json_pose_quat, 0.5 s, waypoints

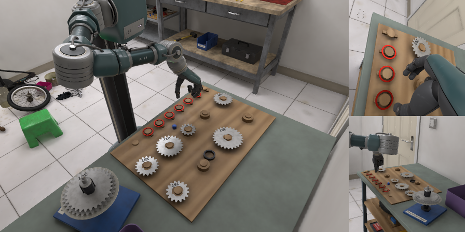R 425 -66 84, -8 -18 -98, 57 80 -19, 57, tips 15 11 124, 24 83 125, 6 83 125, -10 40 66, -22 39 60. Base. Camera 815 -719 653, -42 61 -67, 84 55 -4
{"arm": {"position": [0.425, -0.066, 0.084], "rotation": [0.010, -0.299, -0.949, 0.098], "gripper": 0.057, "thumb": [0.015, 0.011, 0.124], "index": [0.024, 0.083, 0.125], "middle": [0.006, 0.083, 0.125], "ring": [-0.010, 0.040, 0.066], "little": [-0.022, 0.039, 0.060]}, "base": [0.000, 0.000, 0.000]}

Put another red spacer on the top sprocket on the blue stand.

{"arm": {"position": [0.421, 0.035, 0.055], "rotation": [-0.005, -0.311, -0.950, 0.002], "thumb": [0.015, 0.010, 0.124], "ring": [-0.010, 0.040, 0.065], "little": [-0.021, 0.039, 0.059]}}
